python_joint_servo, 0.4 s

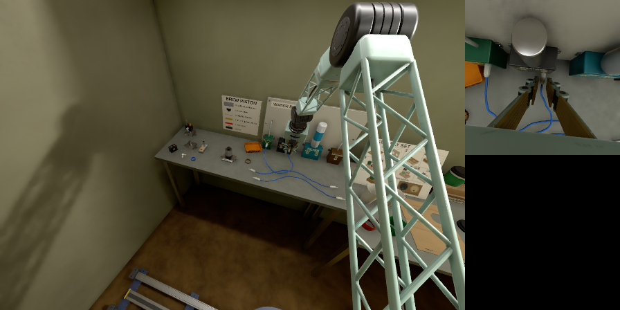R joints -10 56 90 -11 19 23, 977 152 826, 28 -1 -96, -4 -100 0, 23. Torso joints 154. Base. Camera 58 237 1588, 68 23 -69, 32 -95 0
arm.servo_j([-0.182, 0.969, 1.570, -0.200, 0.326, 0.404])
arm.gripper.move(0.023)
torso.move(0.154)
base.move(0.000, 0.000, 0.000)

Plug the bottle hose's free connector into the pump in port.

arm.servo_j([-0.183, 0.956, 1.631, -0.211, 0.277, 0.393])
